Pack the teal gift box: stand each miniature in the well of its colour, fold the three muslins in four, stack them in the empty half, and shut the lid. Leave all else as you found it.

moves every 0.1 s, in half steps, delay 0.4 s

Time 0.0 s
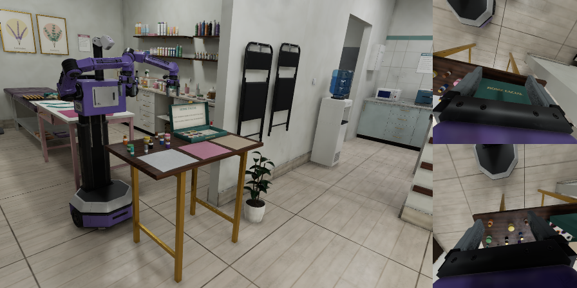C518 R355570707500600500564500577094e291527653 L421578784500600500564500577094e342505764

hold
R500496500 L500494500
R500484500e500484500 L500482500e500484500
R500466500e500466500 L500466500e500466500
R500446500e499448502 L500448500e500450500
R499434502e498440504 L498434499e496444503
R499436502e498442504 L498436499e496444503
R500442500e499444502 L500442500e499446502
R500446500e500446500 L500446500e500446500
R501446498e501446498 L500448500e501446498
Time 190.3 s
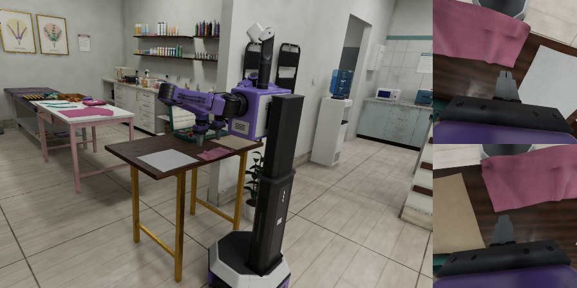C518 R516627669500600500438500421000e574528712 L488627633500600500439500421001e451542564

R515436497501506498500e531464494 L506434501498506499500
R515442497501506498500e528470495 L506440501500506500500
R513452498 L506452501
R508464498500504500500 L504464502500504500500
R505480498 L502480501
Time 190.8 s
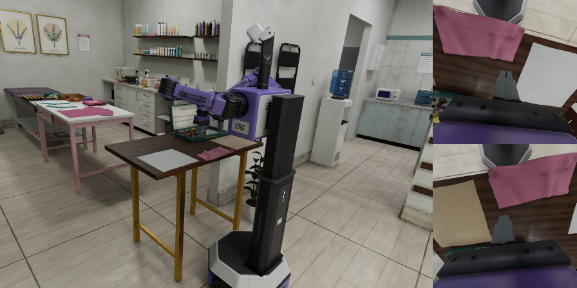C518 R519613668499600500435500424000e581520711 L489613634500600501435500424001e452535562

hold
L500498500
hold
hold
R498512499500500500510 L500512500500498500506
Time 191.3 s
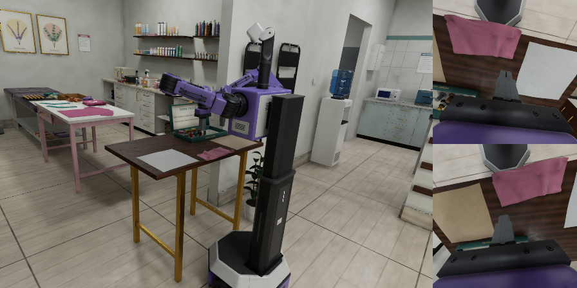C518 R521603668500600500432500426000e586515710 L490603634500600501432500427001e453531561

R497528501500498500513 L501528498500498500512
R495554502500496500500 L499556497500496500500
R490578502500494500511e464540508 L499578497500494500512e491540513
R488600501500494500500e454554509 L500600496500494500500e488552518
R487612502500492500510e450564509 L500612496500492500510e489558521
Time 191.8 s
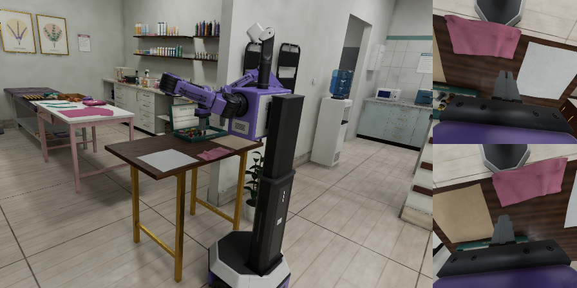C518 R521604668500600500432500426012e586515710 L490604634500600500432500426013e453530561

R488614501500492500500e452564506 L498614495500492500500e491558520
R490608502500492500500e455564503 L498608495500492500500e494556520
R493592501 L500592496
R496576500 L501574498
R498560499 L501560498
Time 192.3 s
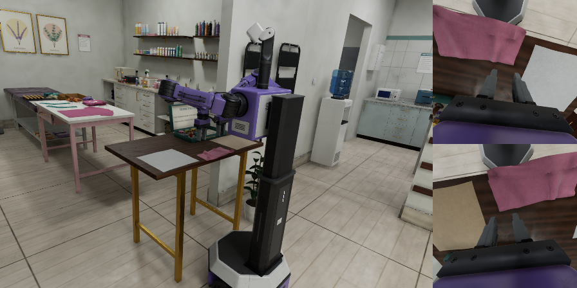C518 R519621668500600500435500424034e578523712 L490622634500600500435500424035e451538564

R501550498499498502503 L501548498
R500534500 L501536498
R500522500 L503524499
R500514500e497512501 L500514500
R500512500500500500497e497510501 L500510500
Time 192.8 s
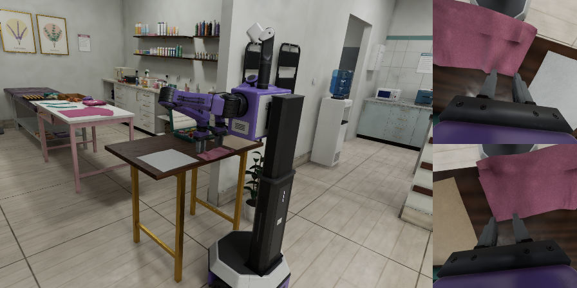C518 R518639668501600500438501422034e570534711 L490639633500600500438500422035e450547568

Re499510502
hold
hold
hold
hold
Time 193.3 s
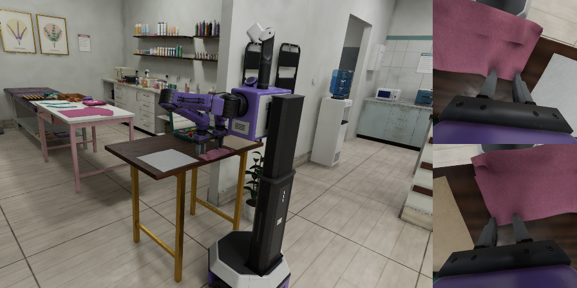C518 R518643668500600500438500421034e569537711 L490643633500600500438500422035e450550569

hold
R500504500500502500495 L500506500500500500495
R498504499
L499506502
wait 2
R498504499500500500494 L499506502501500498493
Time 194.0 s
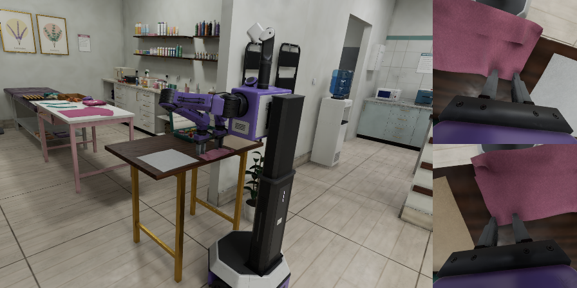C518 R518643668500600500438500422030e569538711 L490643633500600500438500422030e450550570

L501506503
hold
hold
R497504501499500502493 L502506501502498501494
hold
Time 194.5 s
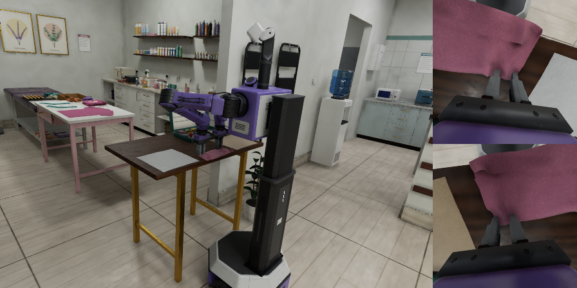C518 R518643668500600501438501422025e569537711 L490643633500600500438500422024e450550570

R498504499 L502506501
hold
R498504499500500500494 L501506503501500498493
Le498510495
R498506499500500500494 L501506503500500500494
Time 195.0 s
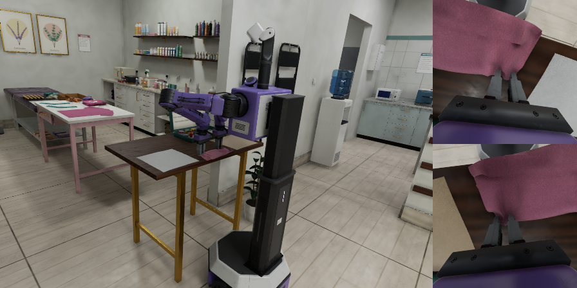C518 R518643668500600500438500422018e568537711 L490643633499600500438500421019e450550570

R498506499498500499494 L501506503500500500494
L503506504
hold
R497504501
hold
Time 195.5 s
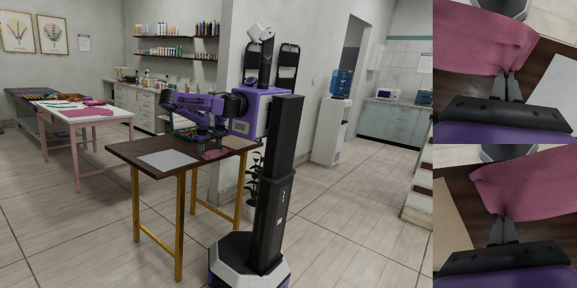C518 R518643667500600501438500421005e568537711 L490643633500600500438500421008e450550570

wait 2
R497496501 L499498502
R496488503 L496488503
R493472505500500500495 L494474506
R492458507e514478503 L492458507
R492446507e517472502 L492448507500500500495
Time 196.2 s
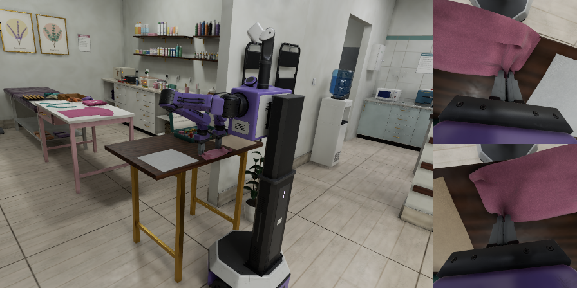C518 R517643667500600500438500421004e568538711 L491643634500600500438500422008e450551570

R494442508e520472504 L492444507
R497440505500502500500e523468503 L494442506500502500500
R501438503500504500500 L497438505
R505436498 L501434503500504500500e504470488
R509432496500504500500 L503432499498504499500e503470486
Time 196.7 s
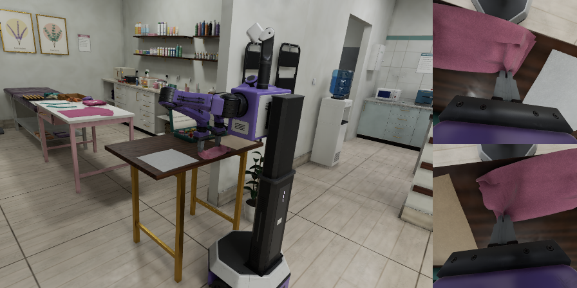C518 R516637668500600500438500421002e570534711 L489637635500600500438500421002e450547569

R513432493500506500500 L505430496498506499500e504470484
R513432493 L505430496500506500500
R514432494501506498500 L506430497500506500500
R513432493501506498500e528464495 L506432497500506500500
R513434493 L506436497
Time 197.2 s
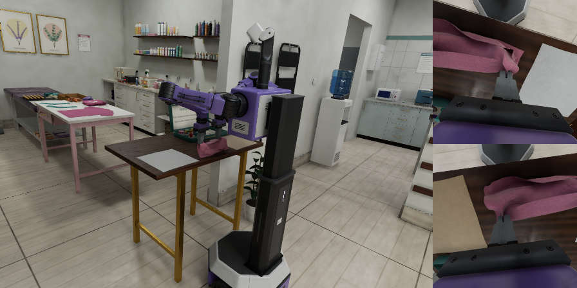C518 R516624669500600500437500423002e575527711 L489624636500600501437500423002e451541566

R512440495500504500500 L504440497498504499500
R509450496500504500500 L504452497498504499500e505480491
R506464497 L503464499e502490492
R504480497 L501478498e502494496
hold
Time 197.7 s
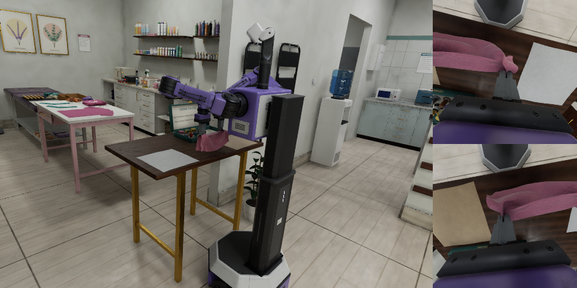C518 R519610667500600500433500425002e581519710 L490610635500600501434501425002e452533563

hold
hold
hold
hold
R502508501 L500508500
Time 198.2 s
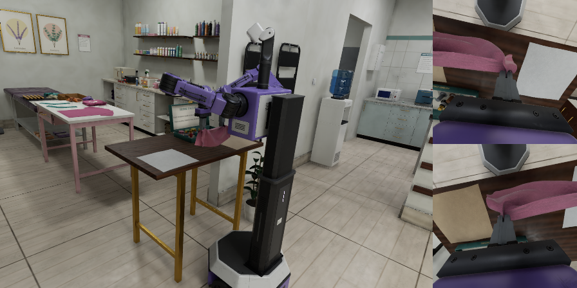C518 R520603666500600500432500427002e584515709 L491603635501600500432500426002e453530561

R500518500 L500518500
R498530504 L498532504
R494540506e482522504 L494540506
R485544515e482528508 L486546513
R481546519e478530507 L479546518
